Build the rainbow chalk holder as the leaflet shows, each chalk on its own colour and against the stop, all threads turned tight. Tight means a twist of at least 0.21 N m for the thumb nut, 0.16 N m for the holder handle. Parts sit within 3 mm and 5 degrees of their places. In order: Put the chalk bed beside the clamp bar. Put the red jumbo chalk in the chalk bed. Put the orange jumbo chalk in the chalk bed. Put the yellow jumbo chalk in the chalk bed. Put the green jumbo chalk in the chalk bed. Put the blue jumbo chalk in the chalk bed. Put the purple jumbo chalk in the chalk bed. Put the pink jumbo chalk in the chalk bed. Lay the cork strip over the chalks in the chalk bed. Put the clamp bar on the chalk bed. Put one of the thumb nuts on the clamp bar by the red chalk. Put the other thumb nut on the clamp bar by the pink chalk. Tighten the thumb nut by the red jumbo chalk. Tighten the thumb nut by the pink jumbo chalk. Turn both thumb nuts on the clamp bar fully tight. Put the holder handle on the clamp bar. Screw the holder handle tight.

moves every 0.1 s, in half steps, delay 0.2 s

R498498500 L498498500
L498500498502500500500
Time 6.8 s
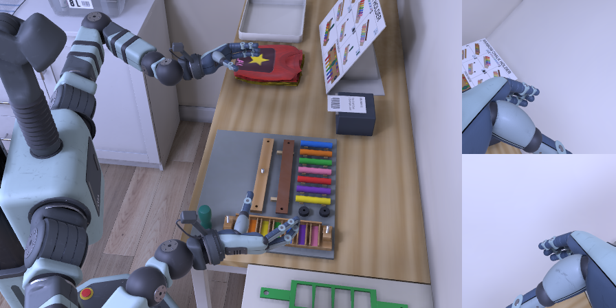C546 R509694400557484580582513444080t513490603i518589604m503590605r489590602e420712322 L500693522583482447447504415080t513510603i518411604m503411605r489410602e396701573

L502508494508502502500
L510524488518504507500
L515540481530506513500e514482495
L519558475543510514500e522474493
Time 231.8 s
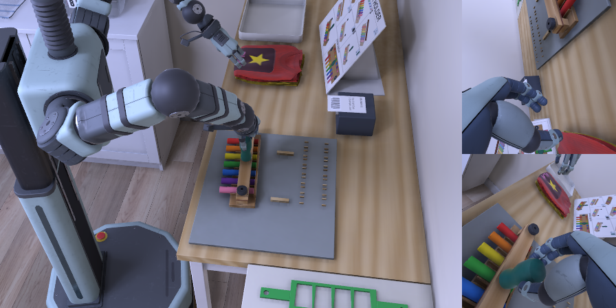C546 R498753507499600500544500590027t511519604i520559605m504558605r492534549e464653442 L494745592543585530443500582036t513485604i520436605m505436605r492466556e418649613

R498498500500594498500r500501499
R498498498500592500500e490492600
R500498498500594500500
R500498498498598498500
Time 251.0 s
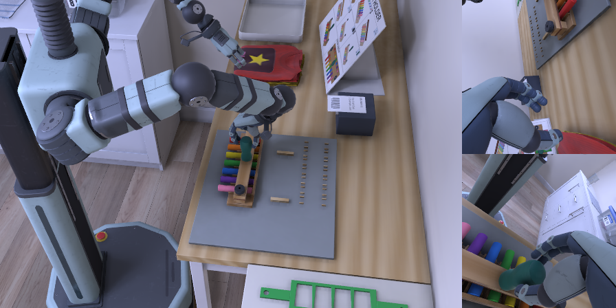C546 R498754507500600500405500530038t513514605i520565605m505565605r492533555e471671469 L494745592543585530443500582036t513485604i520436605m505436605r492466556e418649613

R498498496498416500500
R498498498498454500500
hold
hold
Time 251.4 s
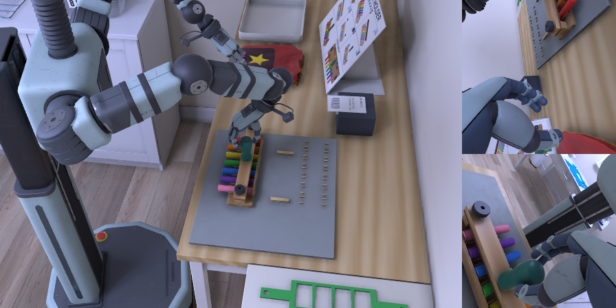C546 R498753507500600500406500465038t513514605i520565605m505565605r492533555e468675482 L494745592543585530443500582036t513485604i520436605m505436605r492466556e418649613

hold
R496500496
R496500498t500503500i500498500m500497500
R500498500502506500500t500507500i500494500m500494500
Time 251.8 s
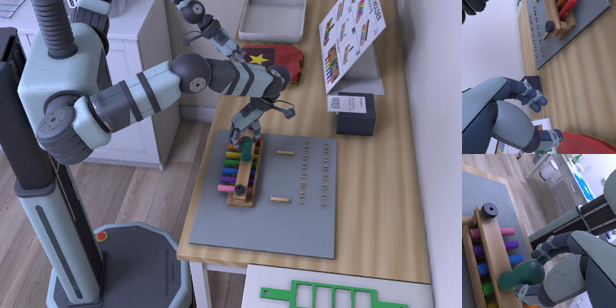C546 R498754507500600499407500464038t513514605i520565605m505565605r492533555e468675482 L494745592543585530443500582036t513485604i520436605m505436605r492466556e418649613

R500498500502512500500t500510500i500491500m500491500
R500500496500514500500t500499500i500496501m500495500
R498500496500526500500t500502499i499501500m500499499
R498502498502558500500t502510497i499498499m500496498r500500499
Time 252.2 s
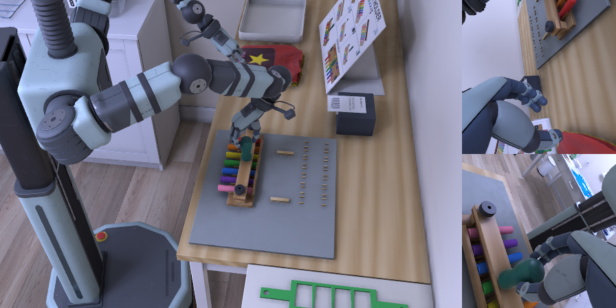C546 R499754507500600500405500469029t512518605i521559605m505559606r492533555e469676480 L494745592543585530443500582036t513485604i520436605m505436605r492466556e418649613

R498500498502584500500t502518495i499494498m500493497r500500498
R498500496500594500500t502520495i499492498m500492497r500500497
R496498498500596500500
R496498498500596500500t503518496m499491498r500500498
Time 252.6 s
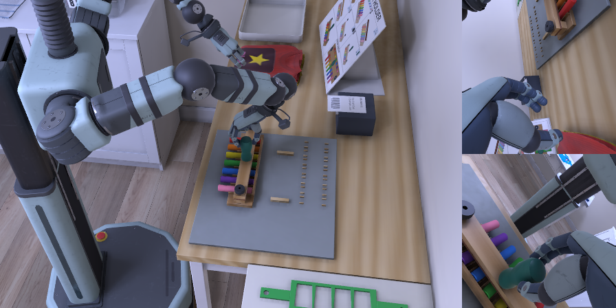C546 R499754507499600500401499516027t512519604i520559605m506559605r492533554e471672468 L494745592543585530443500582036t513485604i520436605m505436605r492466556e418649613

R496498498500596500500r500500498e497468418
R496498500500596500500r500500498
R496500500500594500500
R496500500502594500500t504518495m500492497r500500498
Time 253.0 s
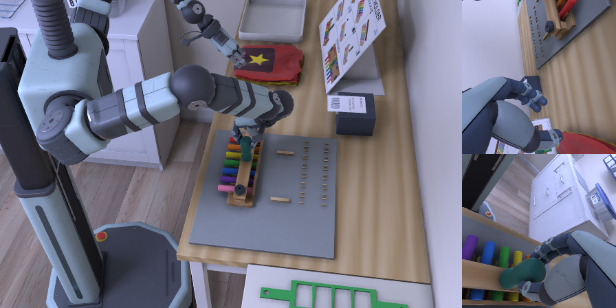C546 R499754507499600500437500578027t511519604i520559605m505559605r492534551e470664451 L494745592543585530443500582036t513485604i520436605m505436605r492466556e418649613

R496500500502596498500
R498500500500596500500
R498500498500594500500r500501499
R498500500500594500500
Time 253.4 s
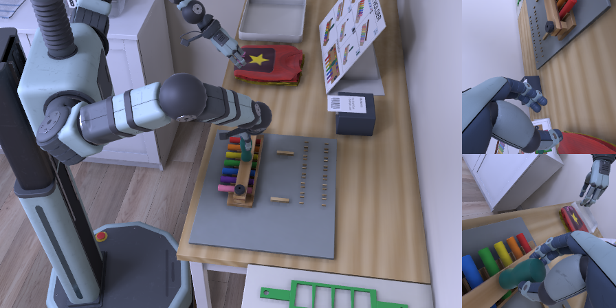C546 R499754507500600501504500600027t512519604i520559605m505559605r492534549e466658440 L494745592543585530443500582036t513485604i520436605m505436605r492466556e418649613

R498500500500596500500e493480526
R498500500500596498500
R498498500500580498500i499492498r500501499
R500498500500544498500
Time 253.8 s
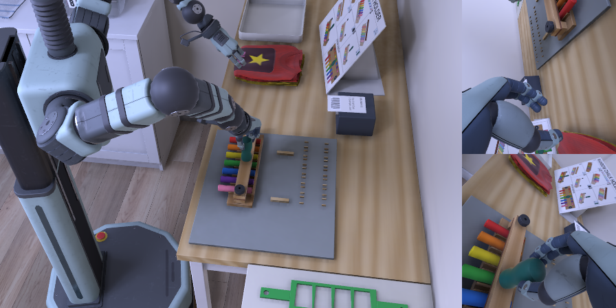C546 R499754507499600501569500572027t512520604i520559605m505559605r492534548e464653445 L494745592543585530443500582036t513485604i520436605m505436605r492466556e418649613

hold
R500498498500502500500
hold
hold
